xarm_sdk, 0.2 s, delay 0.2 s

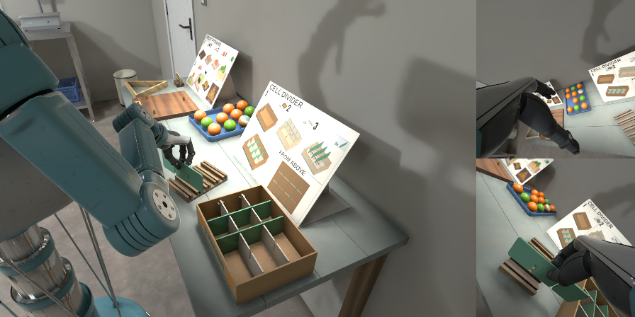R 390 -172 127, 7 -1 -100, 99 -15 7, 0, tips 15 39 124, 21 53 126, 4 53 125. L 473 -13 593, 0 0 -100, -100 0 0, 96, tips 15 12 123, 21 -106 124, 4 -106 125. Base. Camera -80 -711 623, 67 48 -56, 58 -81 0
right.set_servo_cartesian([389.8, -171.6, 127.1, 175.8, -0.3, 81.2])
right.set_gripper_position(0)
right.move_thumb(15.4, 39.2, 123.9)
right.move_index(20.7, 52.7, 125.7)
right.move_middle(4.0, 53.5, 125.2)
left.set_servo_cartesian([472.8, -13.5, 593.4, 180.0, -0.1, -90.0])
left.set_gripper_position(850)
left.move_thumb(15.2, 12.0, 123.1)
left.move_index(21.2, -105.7, 124.2)
left.move_middle(4.1, -106.2, 125.3)
base.move(0.0, 0.0, 0.0)

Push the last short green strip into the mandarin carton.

right.set_servo_cartesian([371.9, -255.3, 147.5, 176.2, 0.0, 97.0])
right.move_thumb(16.3, 47.6, 121.0)
right.move_index(20.7, 45.7, 123.5)
right.move_middle(3.8, 50.6, 124.2)
left.set_servo_cartesian([472.7, -14.1, 593.3, 180.0, -0.1, -90.0])
